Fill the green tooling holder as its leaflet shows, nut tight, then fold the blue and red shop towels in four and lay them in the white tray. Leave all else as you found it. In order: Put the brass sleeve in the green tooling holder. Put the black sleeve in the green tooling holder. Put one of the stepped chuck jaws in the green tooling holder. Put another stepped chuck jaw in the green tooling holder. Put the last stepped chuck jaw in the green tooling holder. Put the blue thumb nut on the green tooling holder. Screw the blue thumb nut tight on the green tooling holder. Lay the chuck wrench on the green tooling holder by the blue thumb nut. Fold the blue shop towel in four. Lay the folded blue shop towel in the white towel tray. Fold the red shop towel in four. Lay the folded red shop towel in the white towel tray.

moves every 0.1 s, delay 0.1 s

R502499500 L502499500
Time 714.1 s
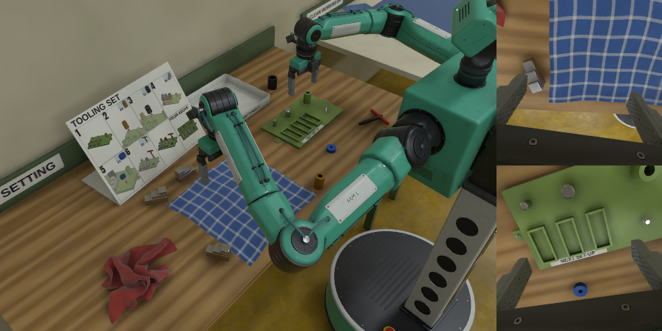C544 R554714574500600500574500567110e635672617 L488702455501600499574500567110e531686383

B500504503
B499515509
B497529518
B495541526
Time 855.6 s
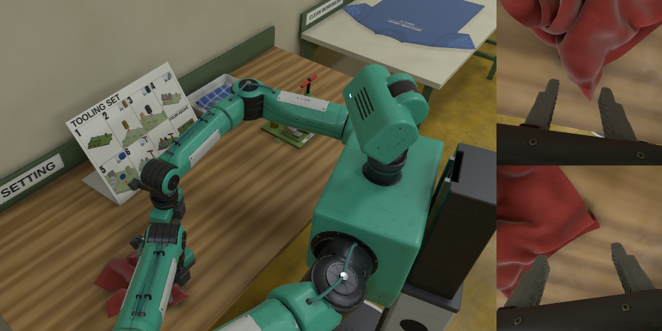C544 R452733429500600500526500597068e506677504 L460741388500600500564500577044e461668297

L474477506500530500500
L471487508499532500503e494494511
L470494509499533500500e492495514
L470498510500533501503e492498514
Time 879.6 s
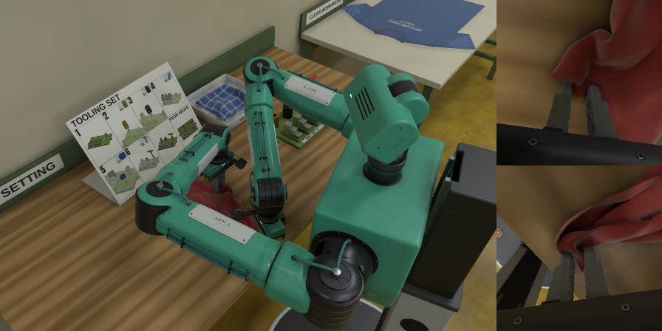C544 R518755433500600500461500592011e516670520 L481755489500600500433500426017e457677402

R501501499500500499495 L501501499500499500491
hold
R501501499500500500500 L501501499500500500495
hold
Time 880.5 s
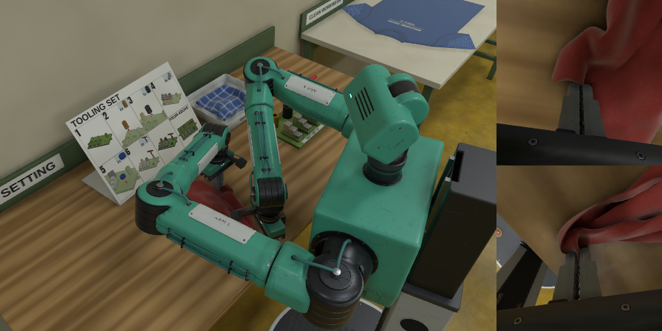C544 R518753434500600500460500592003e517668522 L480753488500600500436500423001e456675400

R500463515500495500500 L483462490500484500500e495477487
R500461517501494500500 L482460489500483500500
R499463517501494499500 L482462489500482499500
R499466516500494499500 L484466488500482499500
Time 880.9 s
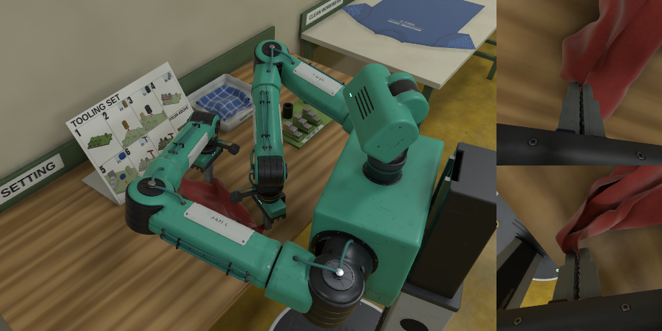C544 R517737441500600500452500588003e526657530 L472737484500600500455500410001e453665393

R500469517500494500500 L486469487500482500500e497482485
R501473516501494500500 L488472487500482500500e498483487
R501475516501494500500 L490474487500482500500e498486487
R501476516500494500500 L491476486500482500500e499486489
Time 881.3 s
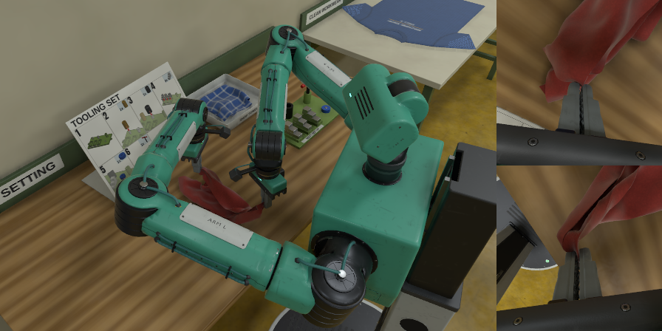C544 R517724449500600500445500583003e537651538 L466724479500600500482501402001e452658386

R501477516500494500500 L491477486500482500500
R501478516501494500500 L491476486500482500500
R501477516501494500500 L491477485500482500500
R501477517500494500500e523494512 L491477485500482500500
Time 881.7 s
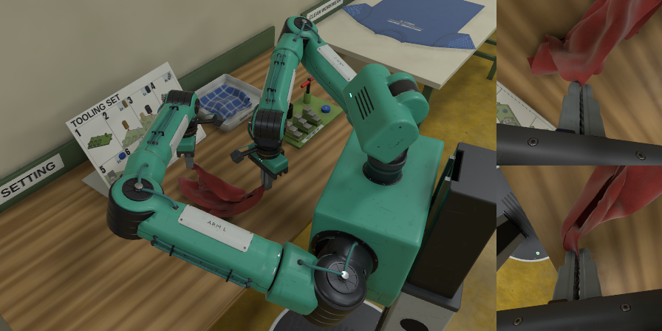C544 R517714456500600500437500578003e546648544 L461714473500600501510501401001e452651379

R502478516500494500500 L491477485499482500500
R502478516501494500500 L492477486500482500500
R501477516501494500500 L492477486500482500500e502487487
R500478515500494500500 L493477485500482499500e503486488
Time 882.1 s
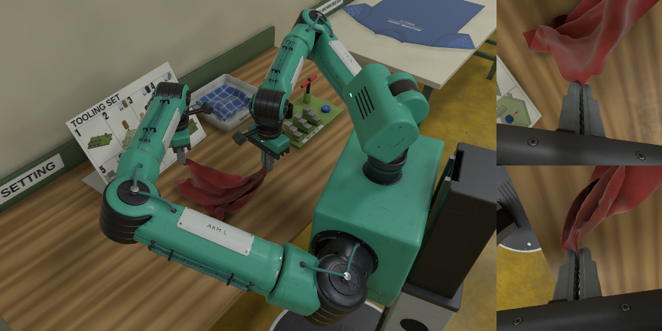C544 R518705463500600500431500572003e554646548 L458705468500600500534500406001e452647375

R500479514500494500500 L495478485500482499500e502488487
R500480513501494500500 L498479484500482500500e502488487
R500480512501494500500 L501479484500482500500e503487487
R500480511500495499500 L503480483500482500500
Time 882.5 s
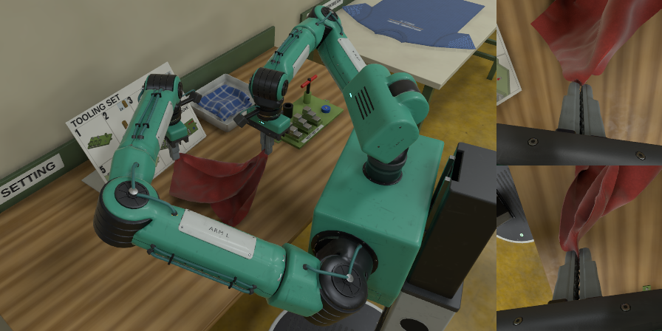C544 R517695470500600500423500564003e562645551 L455695461500600500562500421001e453639366

R499481511500495500500 L506481483500482500500
R498482510501494500500 L508481483500482500500
R498482510501494500500 L510482482500482500500
R498482509500494500500 L511482481500482500500e506486485
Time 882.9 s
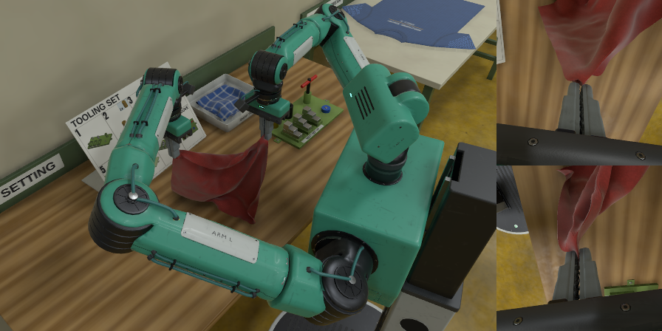C544 R517687475500600500419500558003e565645552 L458687455500600500579500439001e455635361

R498482508500494500500 L512482482500482499500e507486485
R498483509501494500500 L513482482500482499500e507487486
R498483509500494500500 L513483482500481500500e507488486
R498483508500494500500 L512483482500481500500e508487485
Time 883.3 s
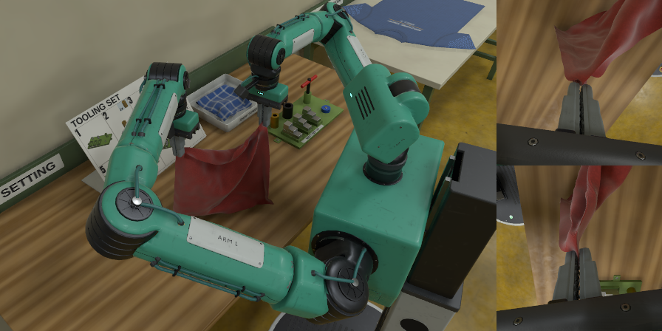C544 R515679480500600500413500549003e568644553 L463679446500600500594500466001e459627352

R498483508500494500500 L512482481500482499500
R497482508501494500500 L513482481500483499500
R498484508501494500500 L512484483500483500500
R499488506500496500500e505495499 L509487487500487500500
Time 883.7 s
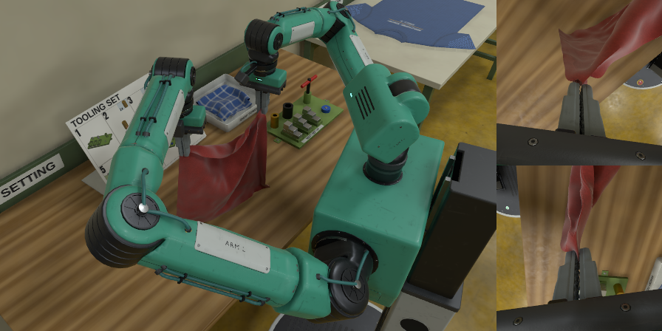C544 R514672484500600500409500542003e569643553 L468672439500600500600500490001e462623346

R500491504500497500500e506492498 L507491491500491500500
R500495502e503495499
L501498498
hold
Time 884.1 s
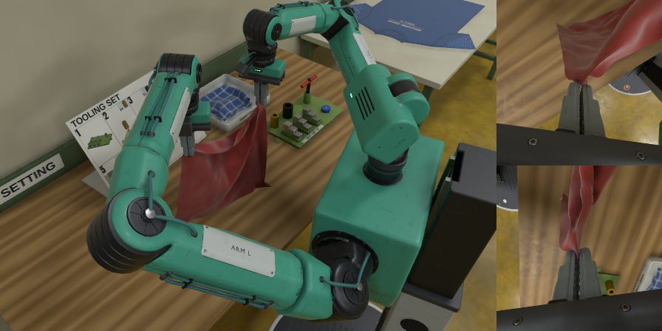C544 R514668486500600500407500537003e571641553 L471668435500600500600500505001e464620342

hold
hold
hold
R501499498
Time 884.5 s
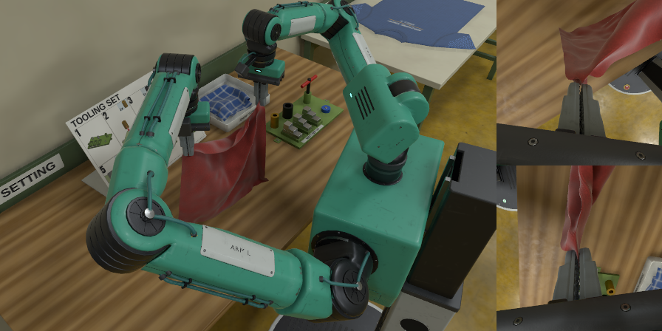C544 R513668486500600500407500537003e571641553 L470668435500600500600500505001e464620342

R501499498
R501499498
hold
hold
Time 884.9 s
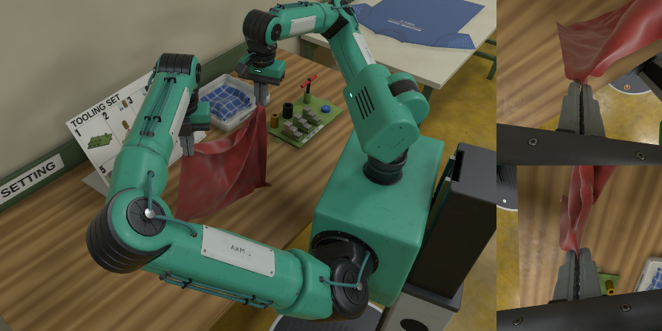C544 R513668486500600500407500537003e571640552 L470668435500600500600500505001e464620342

hold
hold
hold
hold
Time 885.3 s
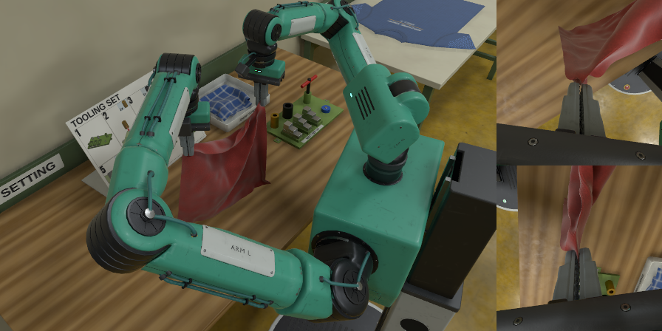C544 R514668486500600500407500537003e571640552 L470668435500600500600500505001e464620342

hold
hold
hold
hold
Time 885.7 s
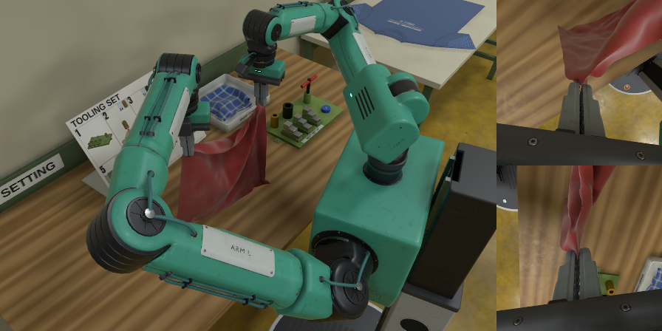C544 R514668486500600500407500537003e571640552 L470668435500600500600500505001e464620342

hold
hold
hold
R502500500 L500500498
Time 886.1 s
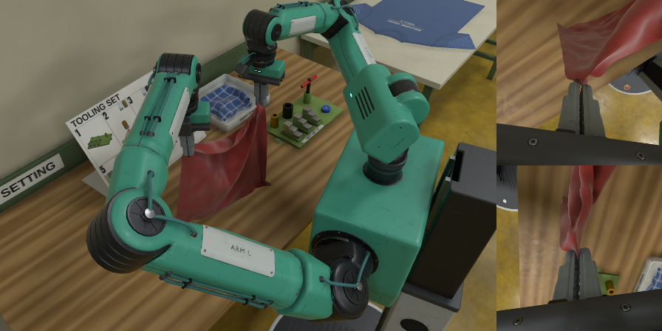C544 R514668486500600500407500537003e571640552 L470668435500600500600500505001e464620342

R503500502 L499501496
R505501503 L497502495
R506502504 L496502494
R505501504 L497501494
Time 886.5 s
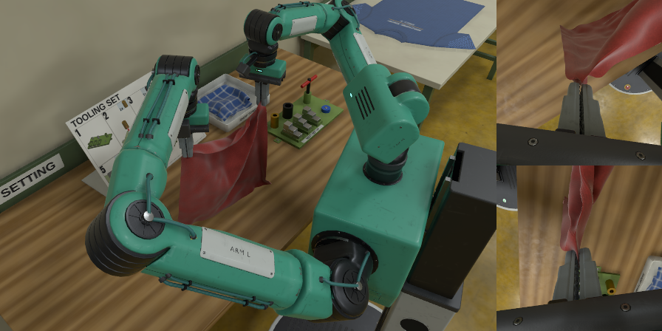C544 R515669487500600500407500537003e573642554 L469669434500600500600500505001e464621341

R503500503 L498501495
hold
R501500499
hold
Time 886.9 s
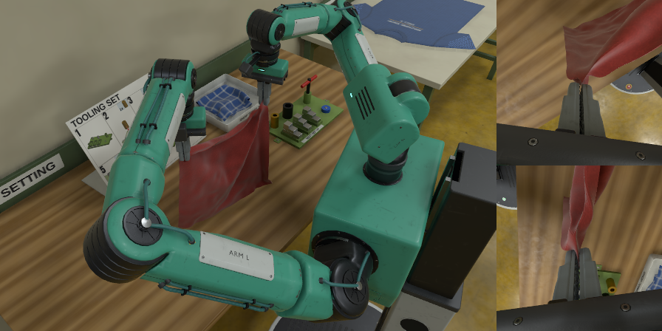C544 R516670488500600500407500537003e574642554 L468670432500600500600500505001e463622340

hold
hold
hold
hold
R499504500 L504504497e501499500
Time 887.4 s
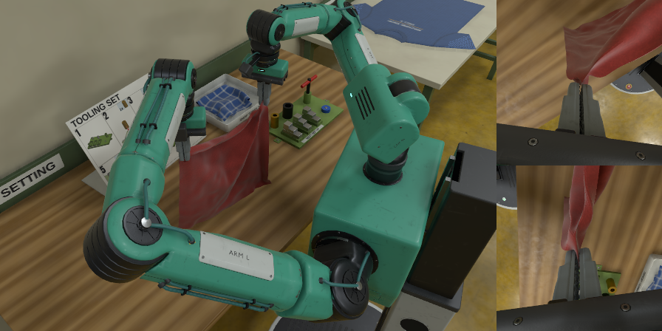C544 R516670488500600500407500537003e574642554 L468670432500600500600500505001e463622340

R497510501 L507510495
R495516503 L509516494500499500500
R491522506 L508522494
R486525510 L500525501
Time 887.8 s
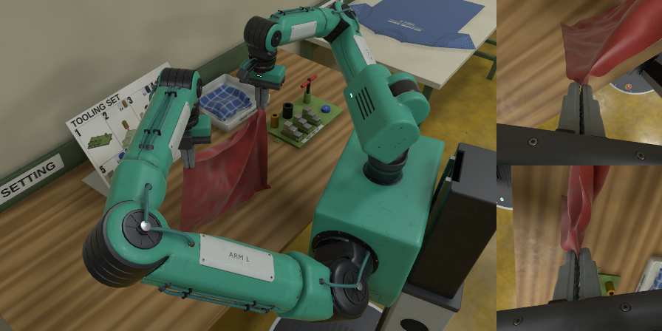C544 R513677490500600500407500537003e573646555 L471677430500600500600500506001e463623338

R482525515 L490525510e492510511
R478524519e497513504 L479524518e491510519
R476523521 L472523524e489513524
R475523522 L469523526e489515527
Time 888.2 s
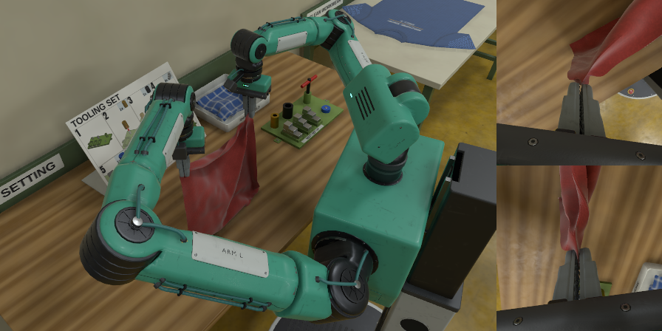C544 R504687497501600500407501537003e572651557 L465687436500600500600500505001e460627342

R474524522 L468524526e490516528
R474523522 L467524526e491516529
R474523522 L468523527
R474523522 L468523527
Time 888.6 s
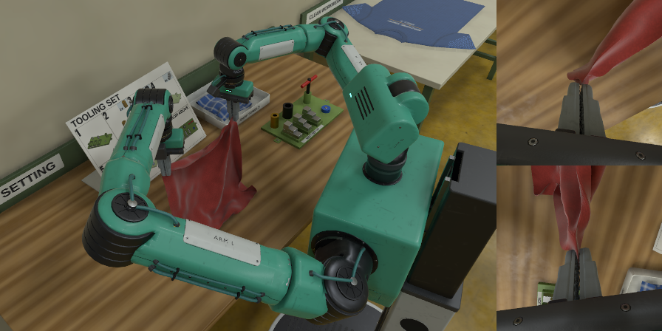C544 R491699509501600500407501537003e568659558 L448699450500600500600500505001e454635357

R474523522 L468523526
R474523522 L467523526e496519533
R473523521500500501500 L467523526e498519535
R474523521 L468523526e498524535
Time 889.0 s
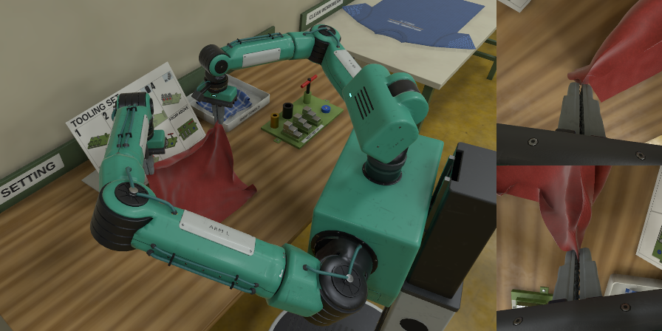C544 R479710519501600500407501537003e563664557 L434710462501600500600499505001e452644371

R476521520 L470522524e499526535
R481516516 L477516519e501520530
R487510510 L485510512e502513521
R495503503 L493504505
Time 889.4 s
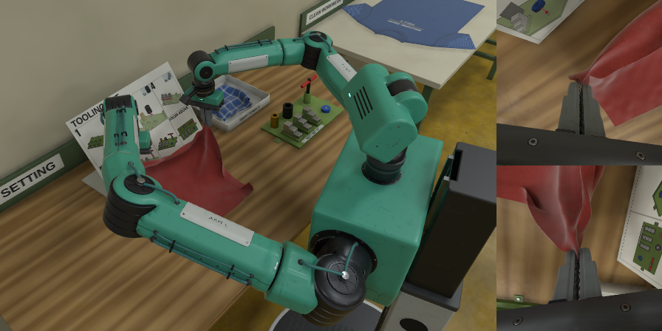C544 R470718527500600500407500537003e559668556 L423718471500600500600500505001e453652382

hold
L500498498500500500500
R500499499
hold
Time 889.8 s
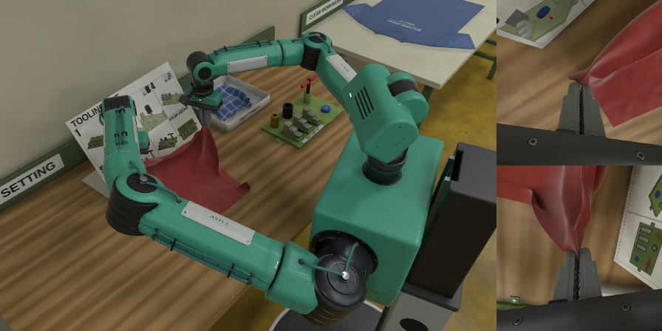C544 R470718527500600500407500537003e558668556 L422718471500600500600500505001e453652383

hold
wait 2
R500498499 L501498498
hold
hold
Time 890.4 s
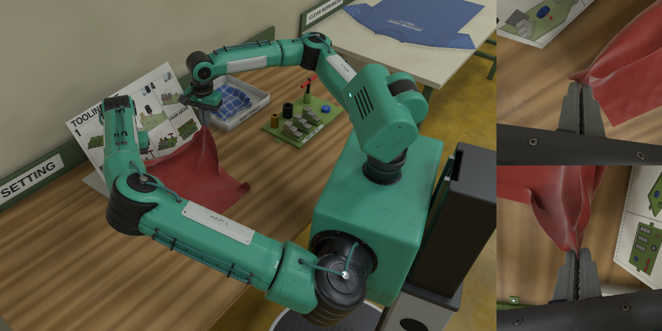C544 R470718527500600500407500537003e558668556 L423718471500600500600500505001e453652383

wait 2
R502492498500498500500 L502492499
R504483497500495500500 L504484498
R507472497500492500500e502488499 L507473497
R508465497500490500500e502484498 L509465496
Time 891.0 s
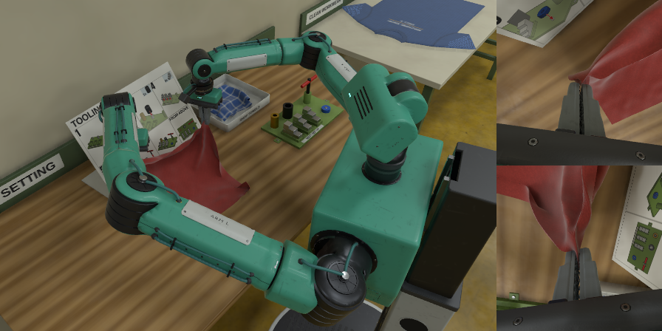C544 R471714527500600500405500533003e559665556 L423714471500600500600500505001e453649382

R509461497500489500500 L510460496
R509460497500488500500 L509460496e507483500
R509460497501488500500 L509461496e508482501
R509460496501489500500 L510461497e508484502
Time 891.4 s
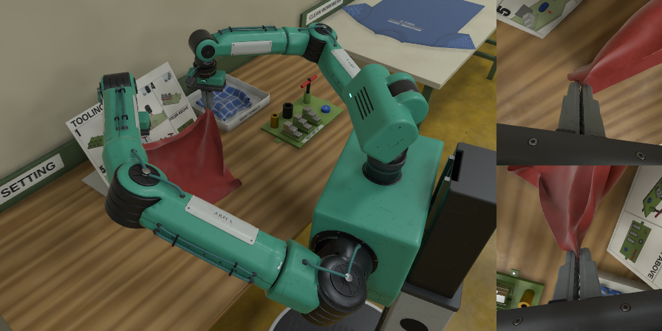C544 R474699526500600500402500518003e561660555 L427699470500600500600500505001e455642381

R509460496500488499500 L509460496e508485502
R508460496500488499500e500479494 L509460496e509485503
R508462496500489500500e503475493 L509461496e509486504
R509463497500489500500e505474492 L509463497e509487505
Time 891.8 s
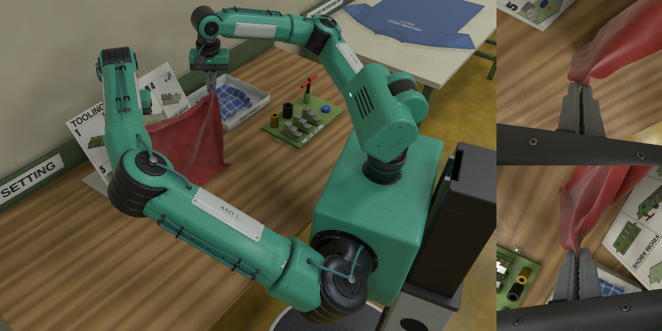C544 R478680525500600500400500498003e563649553 L431679469500600500600500505001e460632380

R508470498500491500500e504476492 L507471497e508491505
R505480498500495500500e503480493 L505481497e505495504
R502490498500498500500e500489495 L502491498
R500496498
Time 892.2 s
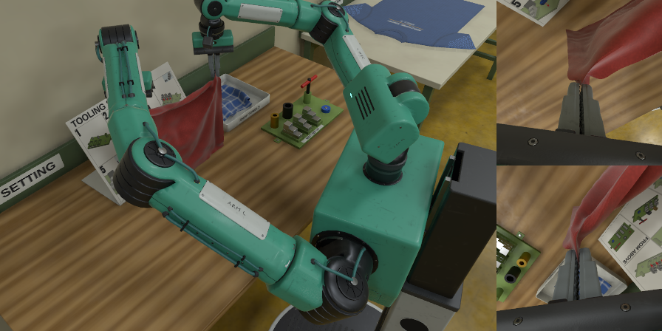C544 R481669525500600500401500487003e565641551 L433669469500600500600500505001e463629381

L501499499
hold
hold
hold
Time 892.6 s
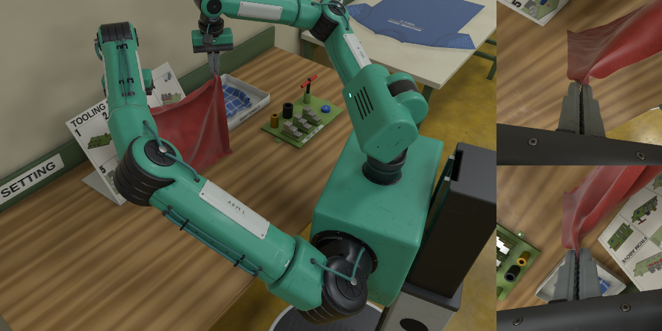C544 R481668524500600500401500486003e566640550 L433668469500600500600500505001e463629381

hold
hold
hold
hold
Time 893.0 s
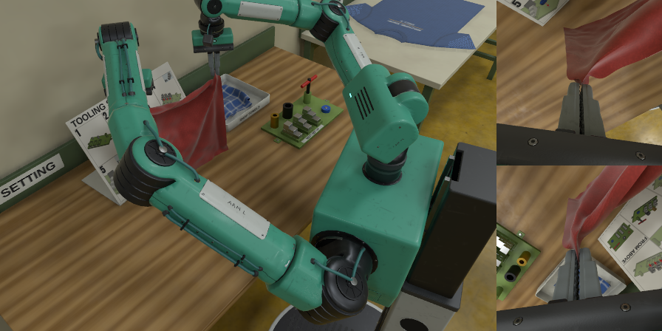C544 R481668524500600500401500486003e566640550 L433668469500600500600500505001e463629381

hold
hold
hold
hold
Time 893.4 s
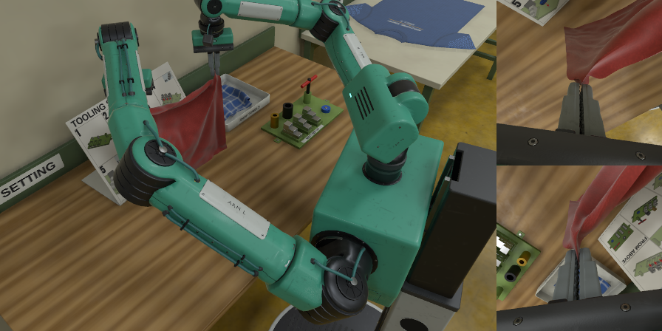C544 R481668524500600500401500486003e566640550 L433668469500600500600500505001e463629381

hold
hold
hold
hold
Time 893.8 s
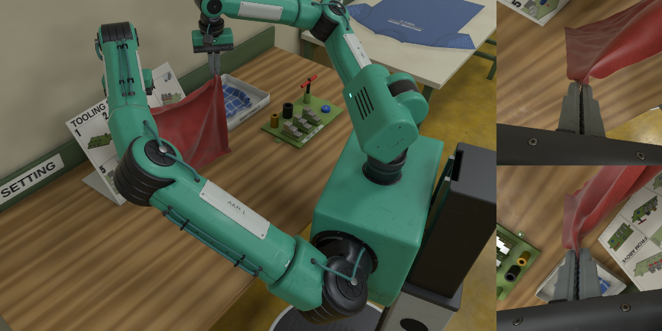C544 R481668524500600500401500486003e566640550 L433668469500600500600500505001e463629381

hold
hold
hold
hold
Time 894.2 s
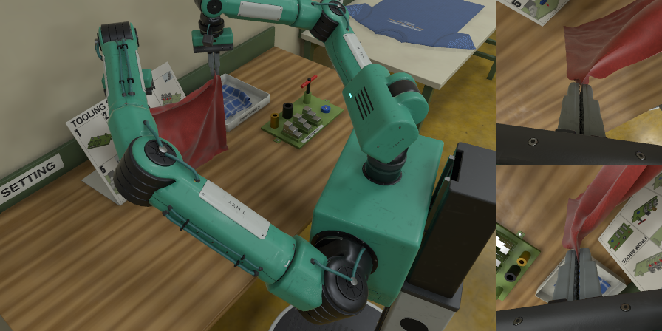C544 R481668524500600500401500486003e566640550 L433668469500600500600500505001e463629381

hold
hold
hold
hold
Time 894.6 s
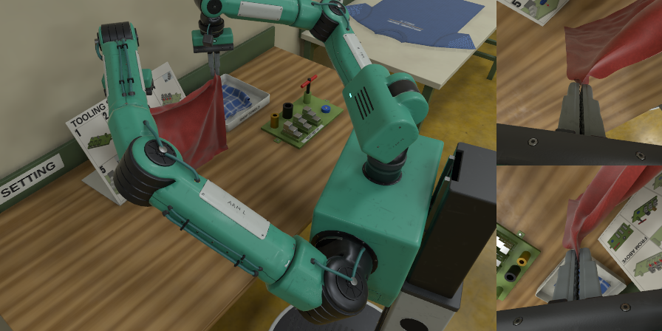C544 R481668524500600500401500486003e566640550 L433668469500600500600500505001e463629381

hold
hold
hold
R499504498 L503504495
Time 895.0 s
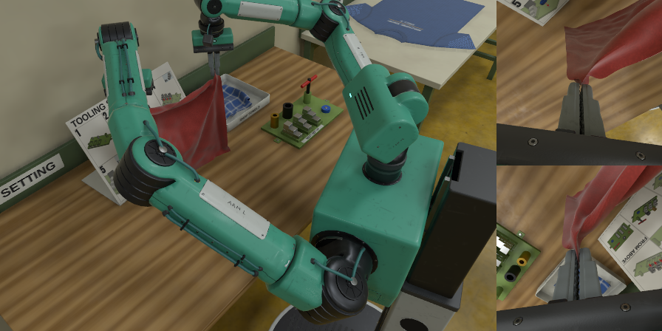C544 R481668524500600500401500486003e566640550 L433668469500600500600500505001e463629381

R498510498 L505510492
R496517497 L508517488
R496522496 L512523485
R500525491 L514525482e491505479
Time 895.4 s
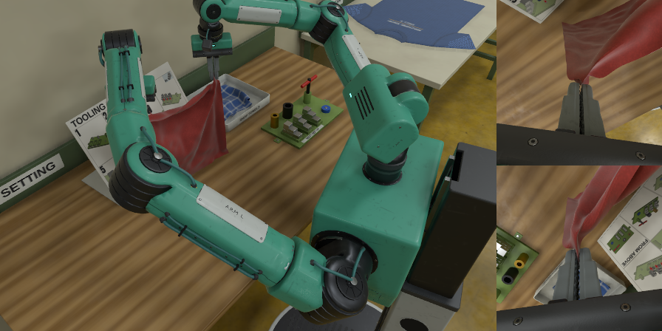C544 R480673524500600500401500486003e565642551 L436673466500600500600500505001e461630377

R506526486 L516525479e492504476
R515524479 L519525476e493504474
R523524473 L521525474
R527524469e509506505 L522523472
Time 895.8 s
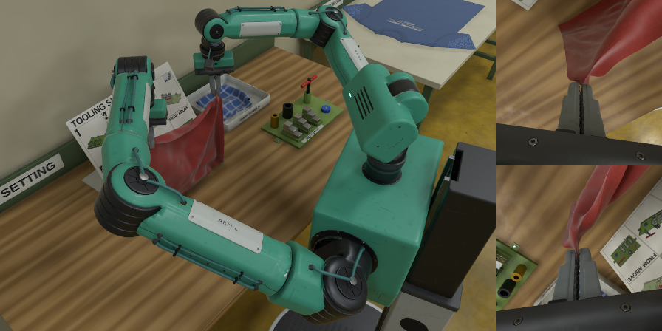C544 R482685519500600500401500486003e566647553 L442685458500600500600500505001e457631365

R528523468e508504504 L522523471
R528523467e506505504 L521524471
R529524468 L521524472
R529524468 L522524473
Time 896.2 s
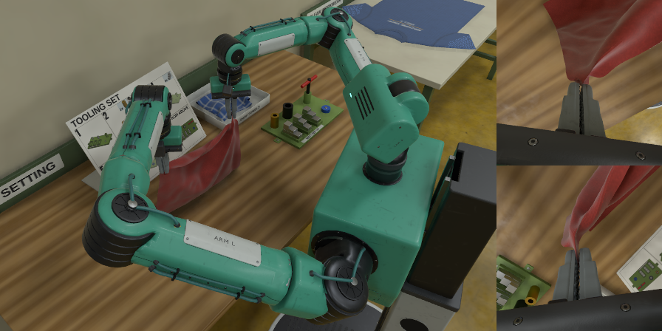C544 R495697503500600500401500486003e571650556 L453697444500600500600500505001e455634349

R529524468 L522524472e498507478
R528524468 L522524472e499506478
R529523468 L522524472e499507480
R528523468 L522524472
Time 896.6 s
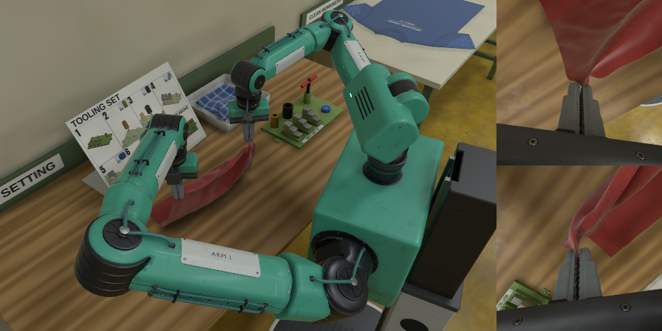C544 R508708489500600500401500486003e571652557 L463708432500600500600500505001e455637339

R527522470e489501497 L520523474500500500500
R521517476 L516518480
R514511484 L511511486
R508505493 L506505493
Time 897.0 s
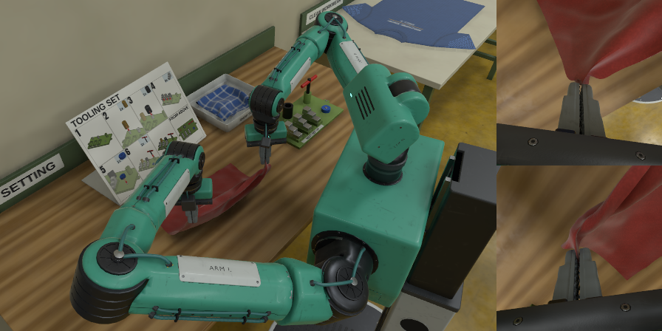C544 R517717478500600500401500487003e567652556 L470717422500600500600500505001e454639334

R503501498
hold
hold
hold
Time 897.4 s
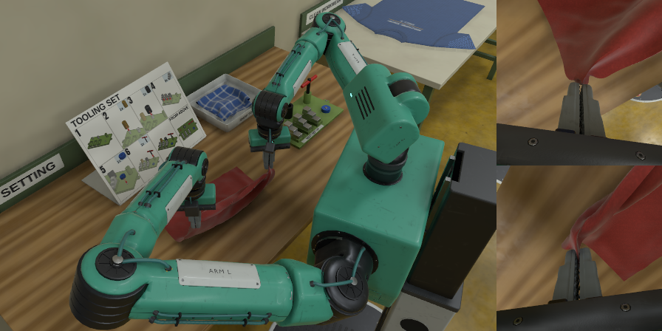C544 R519718477500600500401500486003e566653555 L472718421500600500600500505001e454640332

hold
hold
R501500500 L501500500
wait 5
R497502504 L495502506
